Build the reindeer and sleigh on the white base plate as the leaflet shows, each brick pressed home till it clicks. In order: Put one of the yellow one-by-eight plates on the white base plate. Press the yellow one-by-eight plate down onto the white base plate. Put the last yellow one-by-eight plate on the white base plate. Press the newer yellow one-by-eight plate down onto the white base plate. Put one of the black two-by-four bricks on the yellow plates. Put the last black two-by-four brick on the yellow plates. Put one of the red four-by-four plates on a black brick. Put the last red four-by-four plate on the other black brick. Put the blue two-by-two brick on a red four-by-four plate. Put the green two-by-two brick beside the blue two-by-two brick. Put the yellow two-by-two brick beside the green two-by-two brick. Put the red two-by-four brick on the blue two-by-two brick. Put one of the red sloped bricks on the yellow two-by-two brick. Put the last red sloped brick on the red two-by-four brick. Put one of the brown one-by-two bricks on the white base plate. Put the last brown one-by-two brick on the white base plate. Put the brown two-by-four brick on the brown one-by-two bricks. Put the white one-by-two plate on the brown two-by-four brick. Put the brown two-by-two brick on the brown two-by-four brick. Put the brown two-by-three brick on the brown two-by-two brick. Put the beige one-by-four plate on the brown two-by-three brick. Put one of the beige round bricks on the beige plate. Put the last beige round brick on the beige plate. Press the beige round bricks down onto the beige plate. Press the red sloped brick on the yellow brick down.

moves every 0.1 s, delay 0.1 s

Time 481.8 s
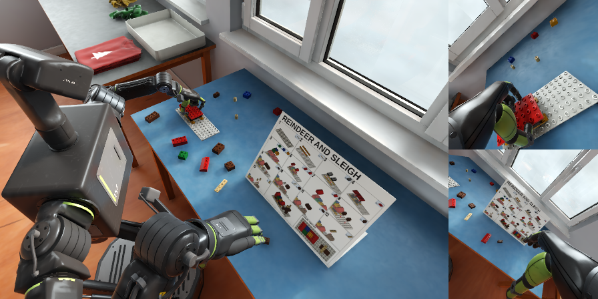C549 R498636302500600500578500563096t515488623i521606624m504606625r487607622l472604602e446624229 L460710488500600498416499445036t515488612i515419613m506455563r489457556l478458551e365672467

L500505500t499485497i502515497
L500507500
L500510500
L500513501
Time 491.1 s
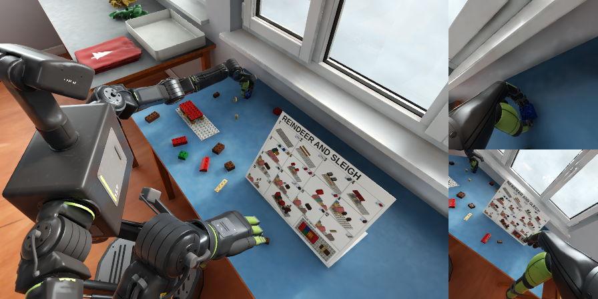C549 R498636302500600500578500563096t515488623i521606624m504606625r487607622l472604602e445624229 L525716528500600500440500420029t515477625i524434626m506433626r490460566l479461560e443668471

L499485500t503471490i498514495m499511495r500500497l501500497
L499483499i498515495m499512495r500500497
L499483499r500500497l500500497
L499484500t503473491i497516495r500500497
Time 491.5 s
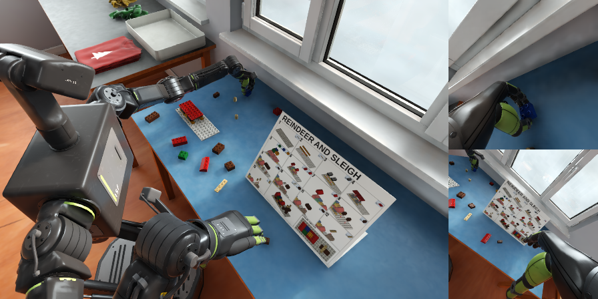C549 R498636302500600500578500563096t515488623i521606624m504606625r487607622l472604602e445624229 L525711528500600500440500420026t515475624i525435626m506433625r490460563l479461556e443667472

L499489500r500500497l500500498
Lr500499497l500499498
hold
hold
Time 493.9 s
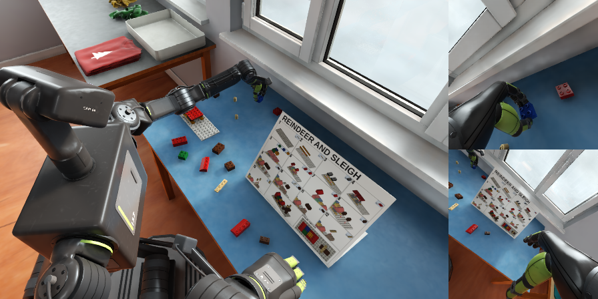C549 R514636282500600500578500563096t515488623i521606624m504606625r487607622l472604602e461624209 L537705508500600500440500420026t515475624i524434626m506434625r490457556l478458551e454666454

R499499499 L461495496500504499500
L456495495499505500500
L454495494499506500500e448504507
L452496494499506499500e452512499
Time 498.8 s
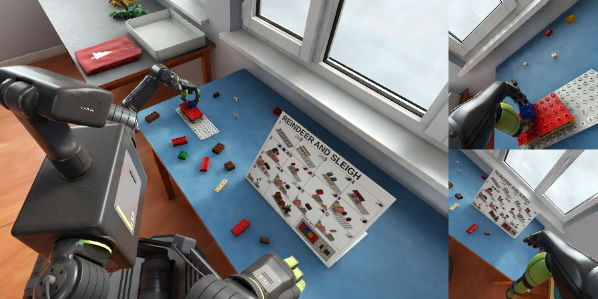C549 R514636282500600500578500563096t515488623i521606624m504606625r487607622l472604602e461624209 L457706500503600498419501442028t515476625i524433626m506433625r490457556l478458551e385685440

Li500493500m500495500r500502503l501502502
Lt500501500i500496499m500498500r500501503l500501503
Li500499499r500502506l501502505
L500498500r500501503l500500504
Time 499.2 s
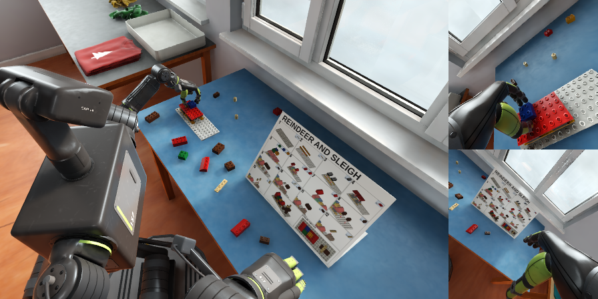C549 R514636282500600500578500563096t515488623i521606624m504606625r487607622l472604602e461624209 L457706500503600498419501442038t515480624i524427626m506427625r490458558l478460553e385685440

L500492500t500499500l500500502
L500485498501501500500r500500502l500500502
L500481491501503500500
L500481485500506500500t500504500i500496500m500496500r500500502
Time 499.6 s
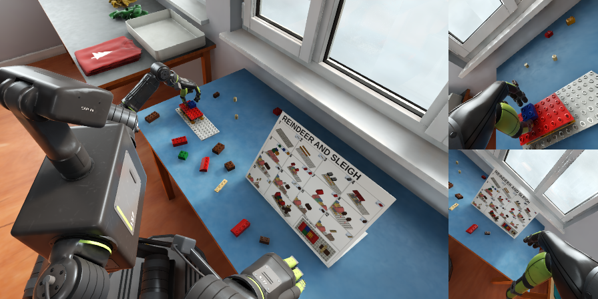C549 R514636282500600500578500563096t515488623i521606624m504606625r487607622l472604602e461624209 L457703500503600498418502442036t515479624i524427625m506428625r490459562l478460557e385684440

L500486482500511500500r500500502l501500501
L499492481500516501500r500500502
L499497480500518501500l500500501
L500499481500518500500r500501501l500501501
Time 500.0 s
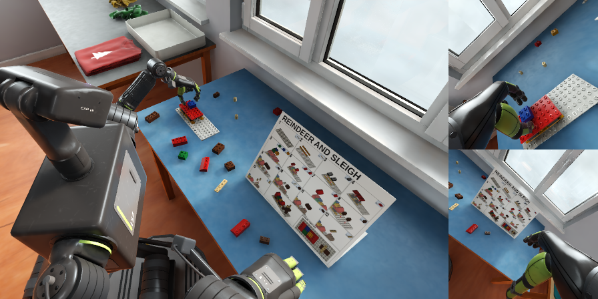C549 R514636282500600500578500563096t515488623i521606624m504606625r487607622l472604602e461624209 L456698493503600498410502456044t515483624i524424625m506424625r490459565l479460559e383683440

L500500481500518500500r500501501
L499500482500518501500
L499500483500518501500
L500501483500518501500
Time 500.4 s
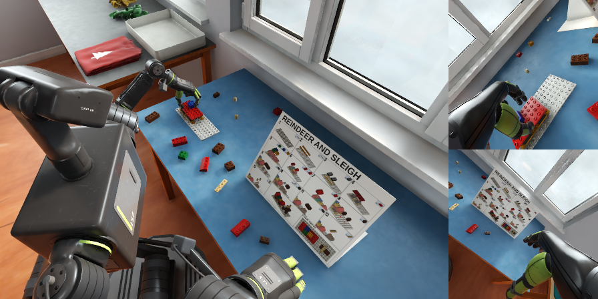C549 R514636282500600500578500563096t515488623i521606624m504606625r487607622l472604602e461624209 L456697485502600498402501482044t515483624i524423625m506424625r490460566l478461560e382682439

L500501483499518500500
L500501483499518500500
L500501484500518500500
L499501485500518501500
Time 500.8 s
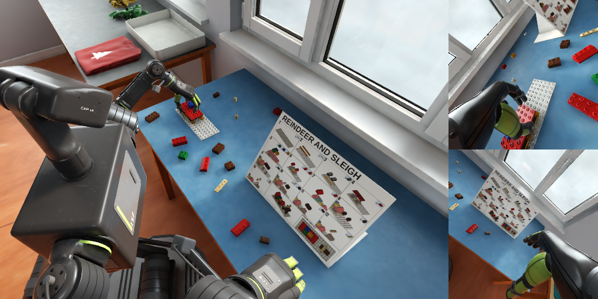C549 R514636282500600500578500563096t515488623i521606624m504606625r487607622l472604602e461624209 L456698477501600498400501509044t515483624i524423625m506424625r490460566l478461560e381681440

L499500485500517501500
L500500484500517500500
L500501484500518500500e499494504
L500501485500518500500
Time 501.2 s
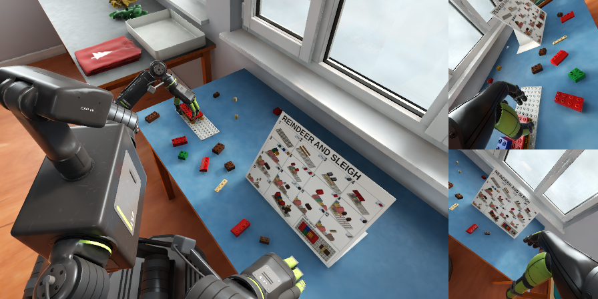C549 R514636282500600500578500563096t515488623i521606624m504606625r487607622l472604602e461624209 L455698471500600498406501535044t515483624i524423625m506424625r490460566l478461560e381680441

L499501485500518501500
L500500485500518500500
L500500485500518500500
L500501484500518500500
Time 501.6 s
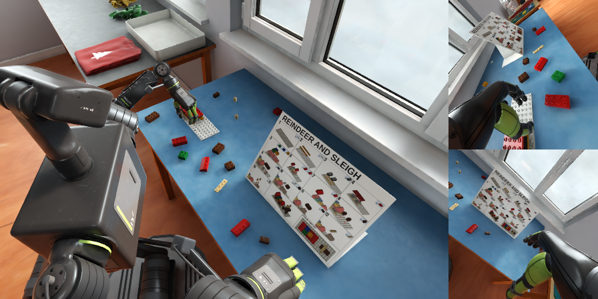C549 R514636282500600500578500563096t515488623i521606624m504606625r487607622l472604602e461623209 L455699464500600498420501559044t515483624i524423625m506424625r490460566l478461560e382678443

L499501484500518500500e499490507
L499500485500518500500e496484510
L499500485500517501500e499487509
L500501484500517500500e503493507
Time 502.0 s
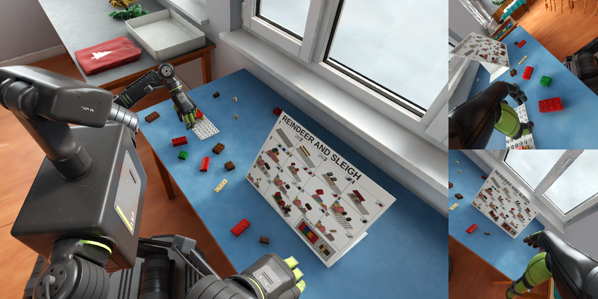C549 R514636282500600500578500563096t515488623i521606624m504606625r487607622l472604602e461624209 L454699457500600499439501579044t515483624i524423625m506424625r490460566l478461560e381674446

L500501484500518500500e505496506
L500501484500518500500
L499500484500518500500
L499500484500518500500
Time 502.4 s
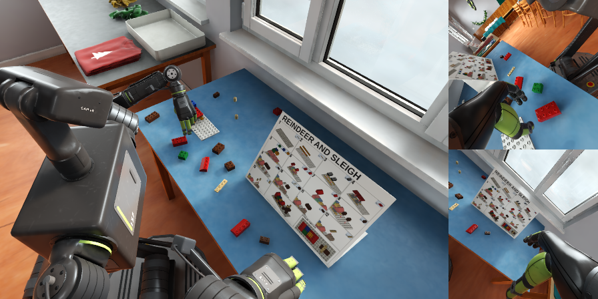C549 R514636282500600500578500563096t515488623i521606624m504606625r487607622l472604602e461624209 L454700451500600499462501593044t515483624i524423625m506424625r490460566l478461560e383671449

L499500483500518500500
L500501483500517500500e504487510
L500501483500517500500e503481512
L499501482500518500500e507484511
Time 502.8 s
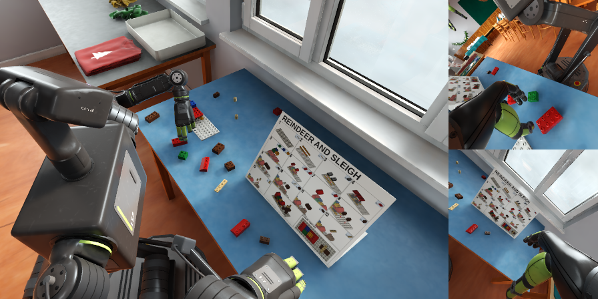C549 R514636282500600500578500563096t515488623i521606624m504606625r487607622l472604602e461624209 L453700443500600500488500599044t515483624i524423625m506424625r490460566l478461560e385668452

L499502481500518500500
L499502481500518500500
L499503481500518500500
L499504481500516500500
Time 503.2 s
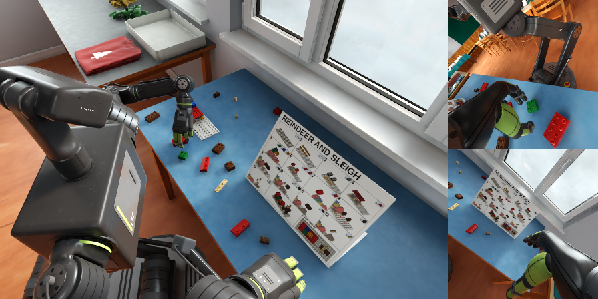C549 R514636282500600500578500563096t515488623i521606624m504606625r487607622l472604602e461624209 L453701435500600500516500599044t515483624i524423625m506424625r490460566l478461560e389663457

L499507485500510500500
L500509491500504500500
L500506496
hold
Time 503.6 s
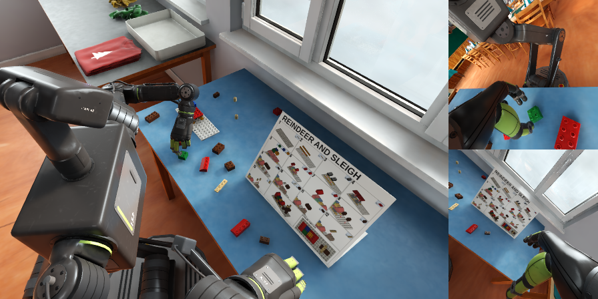C549 R514636282500600500578500563096t515488623i521606624m504606625r487607622l472604602e461624209 L452705429500600501532499595044t515483624i524423625m506424625r490460566l478461560e392662459

hold
hold
L501506500
L501513499
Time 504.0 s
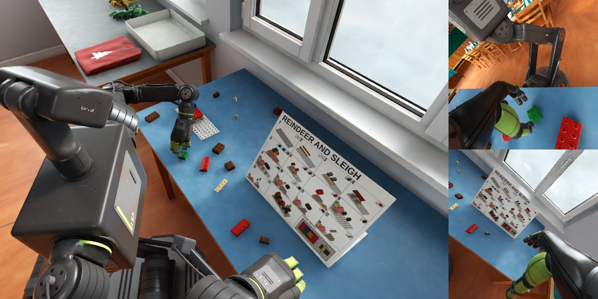C549 R514636282500600500578500563096t515488623i521606624m504606625r487607622l472604602e461624209 L452705429500600501532499595044t515483624i524423625m506424625r490460566l478461560e392662459

L501517500
L500516500
L500513500
L500509499t500495500i500505500m500505500
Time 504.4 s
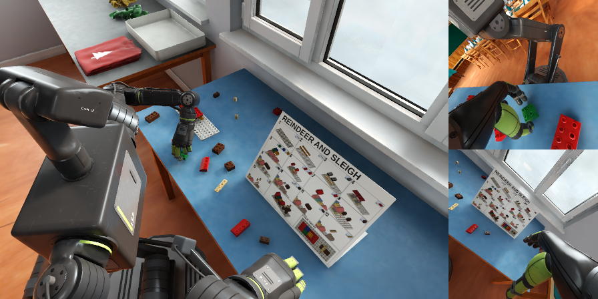C549 R514636282500600500578500563096t515488623i521606624m504606625r487607622l472604602e461624209 L452712429500600501532500595044t515483624i524423625m506424625r490460566l478461560e392663458

L501505500
L501502500499501500500t500495500i500505500m500505500
L500501500t500496500i500504500m500505500
L500501500500500500500t500496500i500504500m500505500
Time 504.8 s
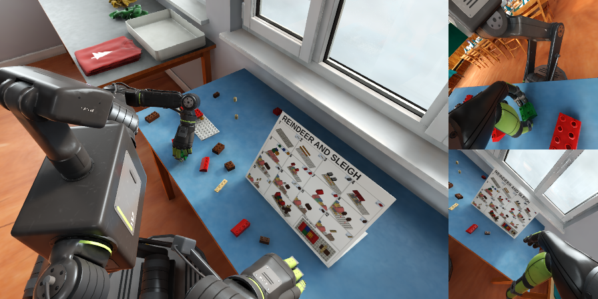C549 R514636282500600500578500563096t515488623i521606624m504606625r487607622l472604602e461624209 L453715429500600500532500595034t515478624i524429625m506430625r490460566l478461560e392663458

Lt500496500i500504500m500505500
Lt500500499i500504500m500501500
L500496499t500495499i500502500m500503499
L500491499t501484496i499505498m500507497r500499498l500499498
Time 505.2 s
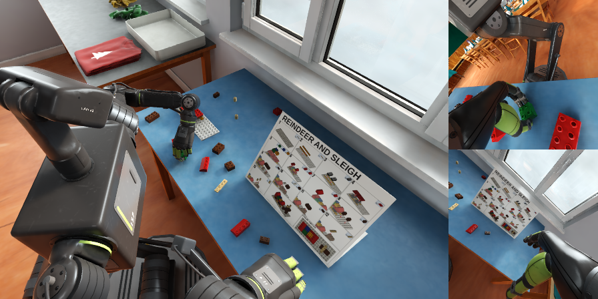C549 R514636282500600500578500563096t515488623i521606624m504606625r487607622l472604602e461624209 L453715429500600500532500595029t515477624i524433625m506433626r490460566l478461560e392663458

L500487500t502475493i499509497m499511496r500500497l501500497
L500485500t503474492i498511497m499512495r500500497l501499497
L501484500i499512497m499513495r500500497l501499497
L501485500r500500497e501494503
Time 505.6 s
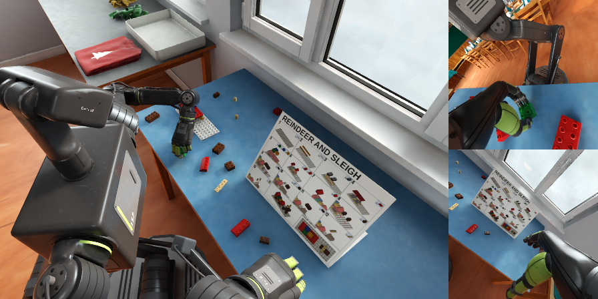C549 R514636282500600500578500563096t515488623i521606624m504606625r487607622l472604602e461624209 L452709429500600500532500595026t515474624i523433625m506433625r490460563l479460556e392663458

L500491500r500500497l500500498e500496502
L500497499t502475492r500500497l500500498
hold
Lr500499497l500499498
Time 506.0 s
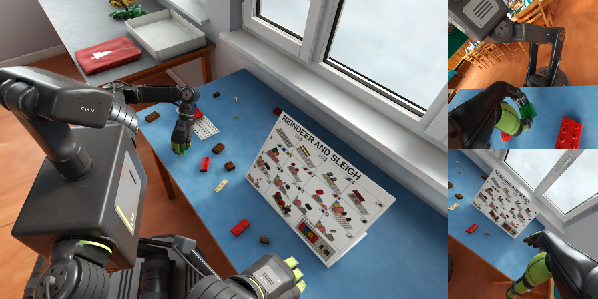C549 R514636282500600500578500563096t515488623i521606624m504606625r487607622l472604602e461624209 L453706429500600500532500595026t515474624i524433625m506433625r490460559l479460554e392662459

L500499501
L500495506500499500500
L500490513500497500500r499499499l500499499
L499491523500493500500
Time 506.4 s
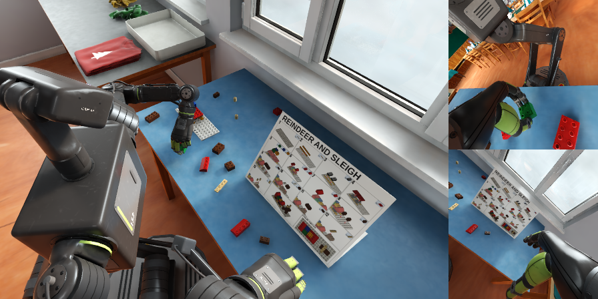C549 R514636282500600500578500563096t515488623i521606624m504606625r487607622l472604602e461624209 L453705431500600500531500595026t515474624i524433625m506433625r490459557l478459552e392662459

L498494531500489500500
L498496537500485500500r500498499
L499496540500483500500e493501496
L499497539501483501500
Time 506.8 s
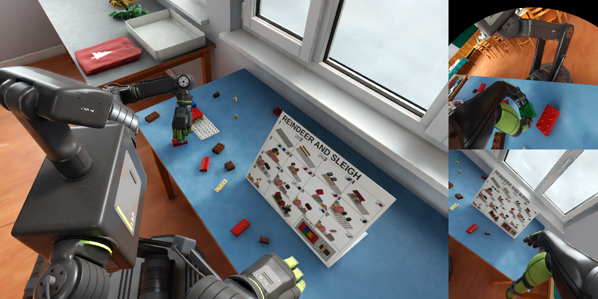C549 R514636282500600500578500563096t515488623i521606624m504606625r487607622l472604602e461624209 L452702445500600499513501599026t515474624i524433625m506433625r490457556l478458551e388664456

L499497538501484501500
L499497537500483500500
L499497537500483500500
L499497537501483500500
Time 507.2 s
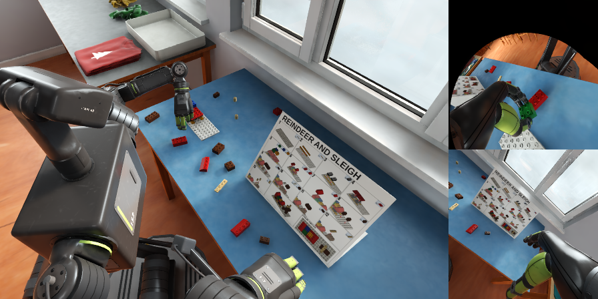C549 R514636282500600500578500563096t515488623i521606624m504606625r487607622l472604602e461624209 L451702462500600499487501599026t515474624i524433625m506433625r490457556l478458551e387664455

L499497537501483500500e502495503
L499497537501484500500e504493505
L499497538501484500500e506493506
L499497535501486500500
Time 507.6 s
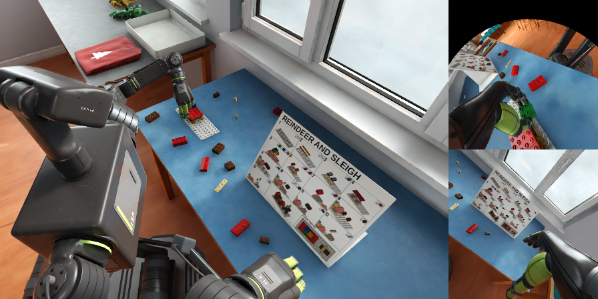C549 R514636282500600500578500563096t515488623i521606624m504606625r487607622l472604602e461624209 L450701478500600499463501593026t515474624i524433625m506433625r490457556l478458551e388662457

L499499531501488500500
L499501526501491500500
L499503521500493500500
L500505513
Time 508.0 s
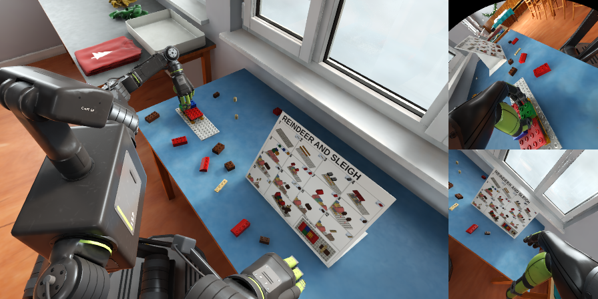C549 R514636282500600500578500563096t515488623i521606624m504606625r487607622l472604602e461624209 L449701491501600499448501585026t515474624i524433625m506433625r490457556l478458551e392660459

L501506506501499501500
L501504501
hold
L500499499
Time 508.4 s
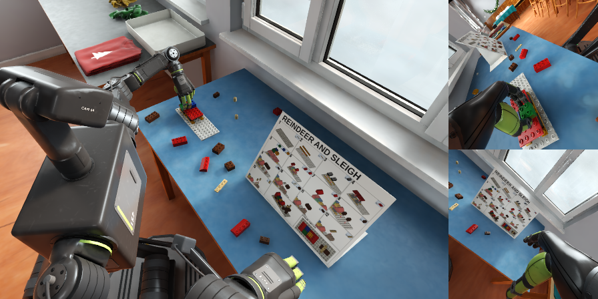C549 R514636282500600500578500563096t515488623i521606624m504606625r487607622l472604602e461624209 L449704494500600499446501584026t515474624i524433625m506433625r490457556l478458551e394660460

hold
hold
L502499500
L504500502500500499500
L505500502
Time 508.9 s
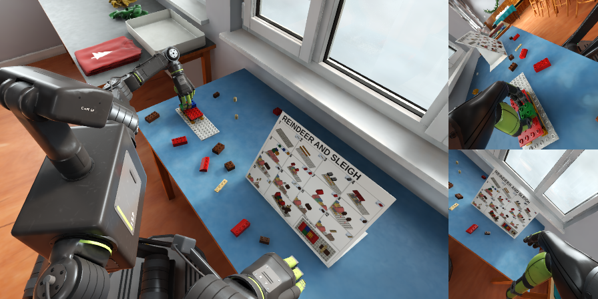C549 R514636282500600500578500563096t515488623i521606624m504606625r487607622l472604602e461624209 L449704494500600499446501584026t515474624i524433625m506433625r490457556l478458551e394660460

L504500502
L502500501500499500500
L501501500
L501502499500500500500
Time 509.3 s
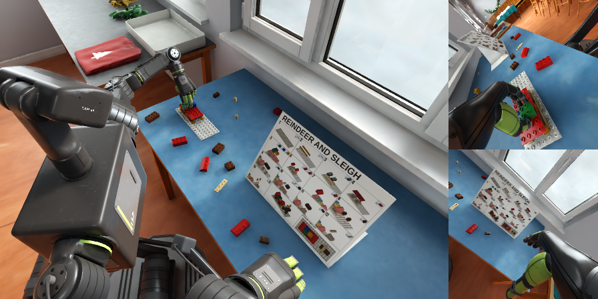C549 R514636282500600500578500563096t515488623i521606624m504606625r487607622l472604602e461624209 L450704495501600499445501584026t515474624i524433625m506433625r490457556l478458551e395659461

L500503499
L500503500
L500504500
L500506500
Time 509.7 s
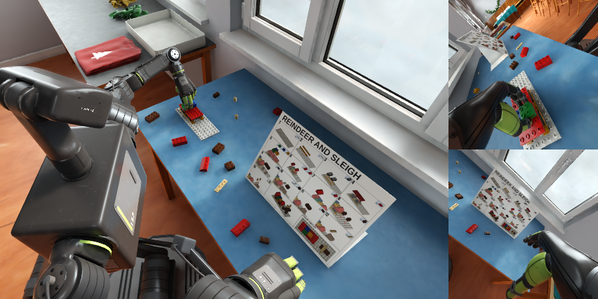C549 R514636282500600500578500563096t515488623i521606624m504606625r487607622l472604602e461624209 L450705495501600499445501584026t515474624i524433625m506433625r490457556l478458551e395659461

L499509500
L499509501
L499509501
Lt503476492i498512496
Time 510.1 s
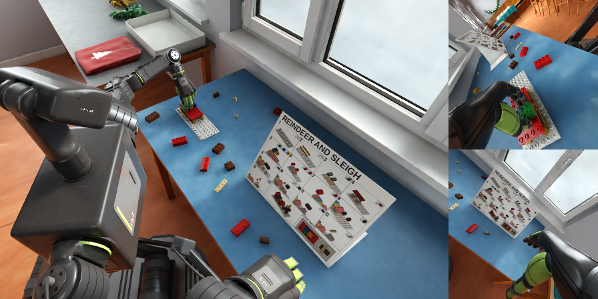C549 R514636282500600500578500563096t515488623i521606624m504606625r487607622l472604602e461624209 L450706495501600499446502584026t515474624i524433625m506433625r490457556l478458551e396660461

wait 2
Lt503475492i499511497
L499507501
L500503500
L500500500t502481495i499508498m500509497
L500499500t501493498i499503499m500503499
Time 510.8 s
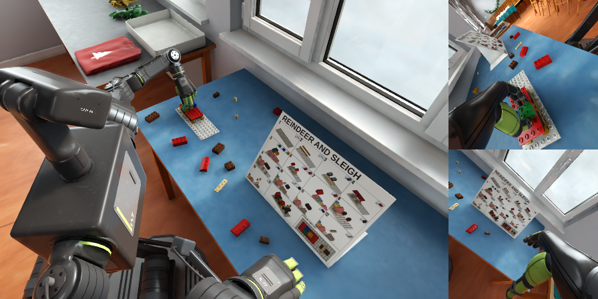C549 R514636282500600500578500563096t515488623i521606624m504606625r487607622l472604602e461624209 L450706495501600499446501584026t515474624i524433625m506434625r490457556l478458551e396660461

Lt500501500i500499500m500499500
Lt500503500i500497500m500497500
Lt500503500
hold
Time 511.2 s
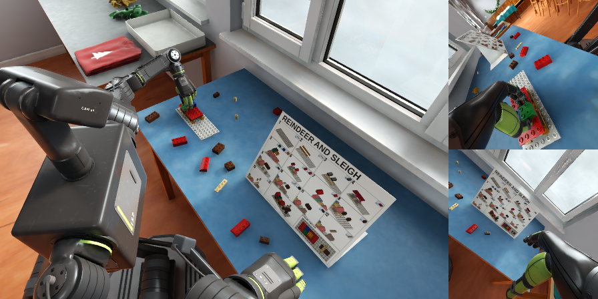C549 R514636282500600500578500563096t515488623i521606624m504606625r487607622l472604602e461624209 L450706495501600499445501584030t515476624i524431625m506431625r490457556l478458551e396660461

L501498499m500498500r500501502l500501501
L501491499i500499500r500502504l501502503
L502484498m500498500r500504505l501502506
L510480496500499500500i500499500r500501506l500500504e502492503
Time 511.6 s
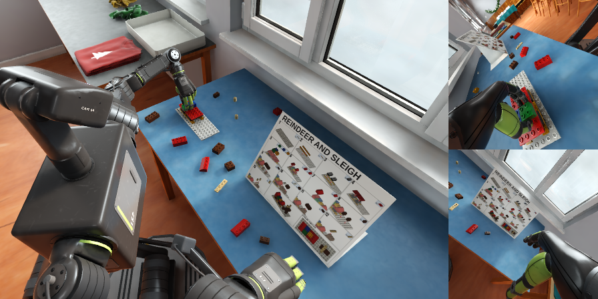C549 R514635282500600500578500563096t515488623i521606624m504606625r487607622l472604602e461624209 L450705496501600499445501584034t515478624i524429625m506429625r490458558l478459552e396660461

L517480495500498500500r500500504l500500502e505492504
L513486497500498500500r500499503l500500502e507501502
Li500499500r500500502e508512499
Lr500500502e508516497
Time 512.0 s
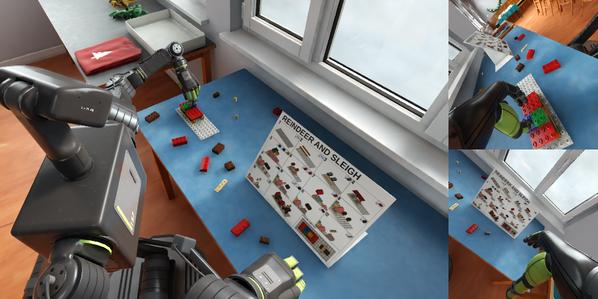C549 R514636282500600500578500563096t515488623i521606624m504606625r487607622l472604602e461624209 L455698494501600499444501583035t515478624i524429625m506428625r490459564l478460557e397658462

Ll500500501e509516496
Le510515496
L500499499e510514496
L501499499t500504500i500496500m500496500l501501501e509511497
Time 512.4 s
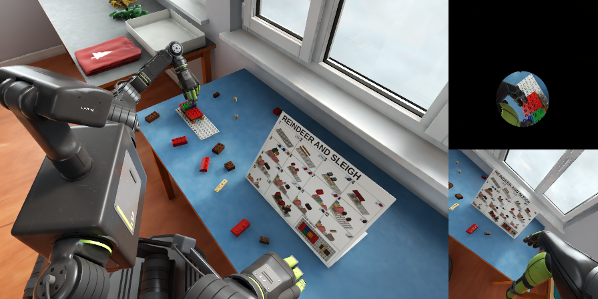C549 R514635282500600500578500563096t515488623i521606624m504606625r487607622l472604602e461624209 L455698494501600499443502582036t515478624i524428625m506428625r490459565l478460559e401665460

L516497496501496501500e505501501
L535495492501491501500e501488506
L547497488500488500500e503483508
L551500487500486499500e509488507
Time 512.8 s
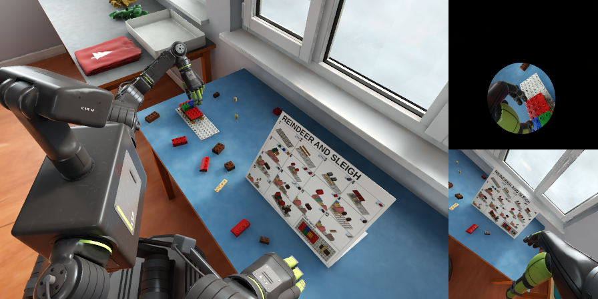C549 R514636282500600500578500563096t515488623i521606624m504606625r487607622l472604602e461624209 L462697493500600499438501579043t515482624i524424625m506424625r490459566l479461560e404665461

L553501487500485499500
L552501487500484499500
L552500487500484499500e519497504
L552500488500483499500e521496504
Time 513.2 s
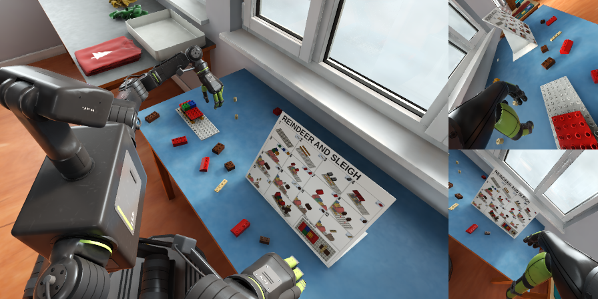C549 R514636282500600500578500563096t515488623i521606624m504606625r487607622l472604602e461624209 L485698488500600500423500563043t514482624i524424625m506424625r490459566l479461560e409661464

L553500488500482498500
L553501488500482498500
L552501488500483499500
L552501489500483499500
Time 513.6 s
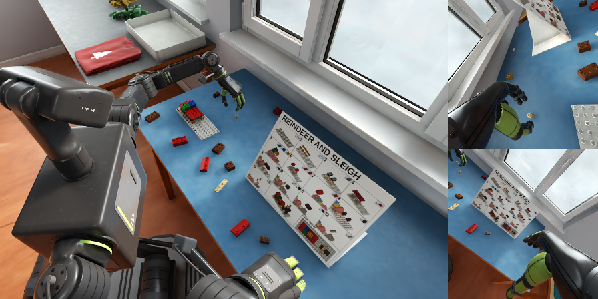C549 R514636282500600500578500563096t515488623i521606624m504606625r487607622l472604602e461624209 L507699483500600499409500542043t514482624i524424625m506424625r490459566l479461560e420657466

L552501488500482498500
L553501488501482498500
L553501488501483499500
L552501488500484499500
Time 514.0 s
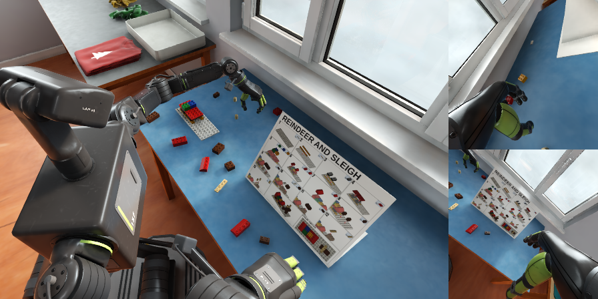C549 R514636282500600500578500563096t515488623i521606624m504606625r487607622l472604602e462624209 L530700478500600500402500517043t514482624i524424625m506424625r490459566l479461560e436662463

L550500488500485499500
L548500489501486499500
L544501489501488499500
L539501490501489499500
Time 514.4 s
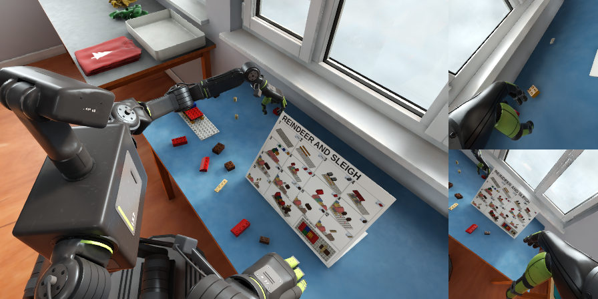C549 R514636282500600500578500563096t515488623i521606624m504606625r487607622l472604602e461624209 L552701474500600499400500495043t515482624i524424625m506424625r490459566l479461560e456664454

L532502492500491500500
L526504494500493500500
L518507496
L510509497501498499500
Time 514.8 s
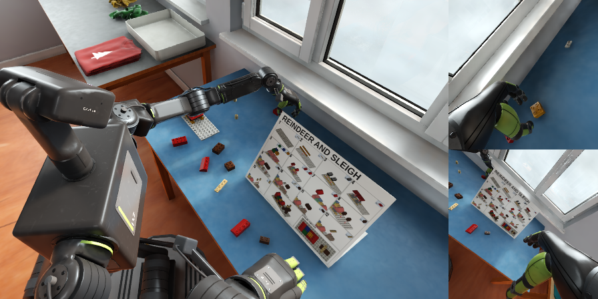C549 R514636282500600500578500563096t515488623i521606624m504606625r487607622l472604602e461624209 L566702470499600499402499482043t515482624i524424625m506424625r490459566l479461560e471661445

L504507499
hold
L499499500
hold
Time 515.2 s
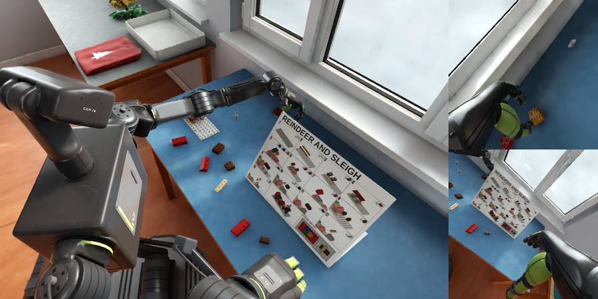C549 R514636282500600500578500563096t515488623i521606624m504606625r487607622l472604602e461624209 L570705470500600500402500480043t515482624i524424625m506424625r490459566l479461560e474661442

hold
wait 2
L498498500
hold
hold
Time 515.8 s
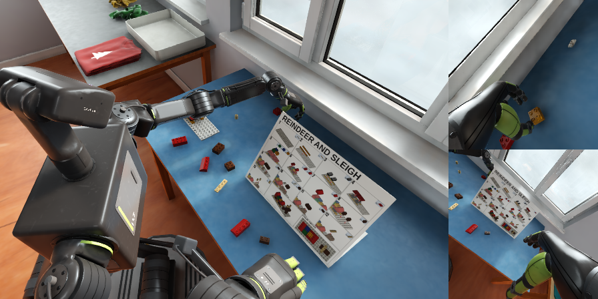C549 R514636282500600500578500563096t515488623i521606624m504606625r487607622l472604602e461624209 L569705470500600500402500480043t515482624i524424625m506424625r490459566l479461560e474661442

hold
L499505498
L499512496500501500500
L499517495
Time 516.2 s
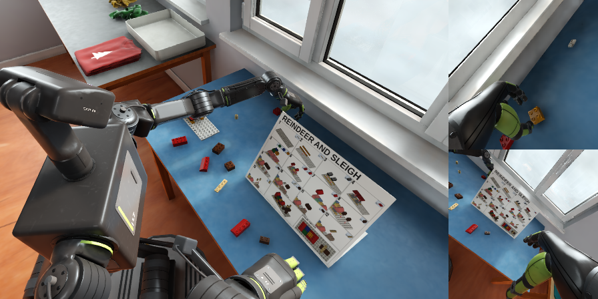C549 R514636282500600500578500563096t515488623i521606624m504606625r487607622l472604602e461624209 L569706470500600500402500480043t515482624i524424625m506424625r490459566l479461560e474662442

L498517496500501500500
L499514498
L499510499t500495500i500504500m500505500
L499505499
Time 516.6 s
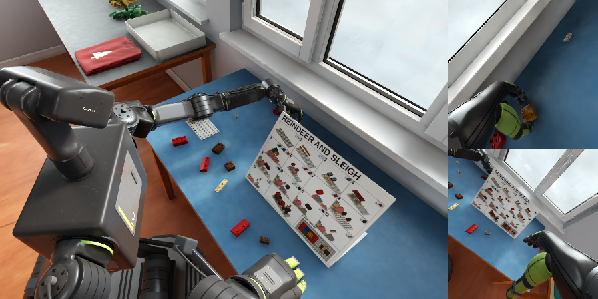C549 R514636282500600500578500563096t515488623i521606624m504606625r487607622l472604602e461624209 L569713468500600500402500482043t515482624i524424625m506424625r490459566l479461560e474664441

L499501500i500504500m500505500
L499500500t500497500i500504500m500505500
Lm500505500
L499500499t500498500i500504500m500505500
